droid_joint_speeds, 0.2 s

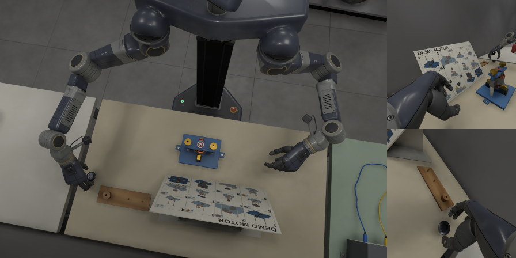R joints 66 69 -75 61 89 -63 -43, 568 -424 907, 0 0 -100, 87 50 0, 51, tips 15 14 124, 24 80 125, 6 80 125, -10 40 66, -21 39 60. L joints 106 59 -84 106 115 -66 -25, 390 280 1012, 5 -62 -78, -89 34 -32, 23, tips 15 -21 124, 15 -74 126, 7 -43 74, -10 -40 66, -21 -39 59. Torso joints 590. Base. Camera 603 33 2010, -27 -6 -96, -18 98 -1

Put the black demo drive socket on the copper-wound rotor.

[0.01, -0.06, -0.02, 0.01, -0.04, 0.04, -0.01, 0.46, 0.000, 0.000, 0.000, 0.000, 0.000, 0.000, 0.000, 0.000, 0.000, 0.000, 0.000, 0.000, 0.000, 0.000, 0.000, 0.00, 0.00, 0.00, 0.00, 0.00, 0.00, 0.00, 0.77, 0.000, 0.000, 0.000, 0.000, 0.000, 0.000, 0.000, 0.000, 0.000, 0.000, 0.000, 0.000, 0.000, 0.000, 0.000, 0.000, 0.000, 0.000, 0.00]
